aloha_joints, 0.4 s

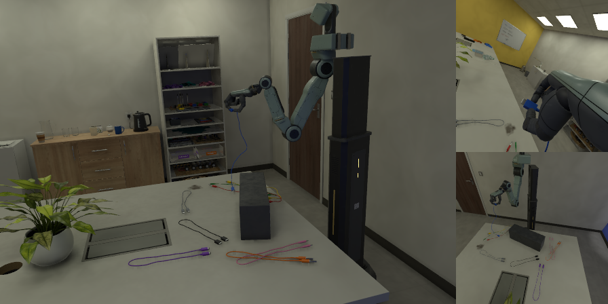R joints -61 22 139 -21 -102 19, 387 442 1280, 24 33 -91, 82 44 38, 6, tips 23 37 129, 24 71 131, 8 54 75, -13 52 67. Torso joints 781. Base. Camera -1241 1668 1574, 78 -57 -26, -60 -80 -5
[-1.073, 0.378, 2.421, -0.367, -1.778, 0.331, 0.05, 0.023, 0.037, 0.129, 0.024, 0.071, 0.131, 0.008, 0.054, 0.075, -0.013, 0.052, 0.067, 0.781, 0.000, 0.000, 0.000]

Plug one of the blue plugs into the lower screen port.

[-1.289, 0.240, 2.426, -0.792, -1.793, 0.540, 0.00, 0.025, 0.050, 0.123, 0.026, 0.059, 0.124, 0.008, 0.054, 0.076, -0.013, 0.052, 0.068, 0.781, 0.000, 0.000, 0.000]
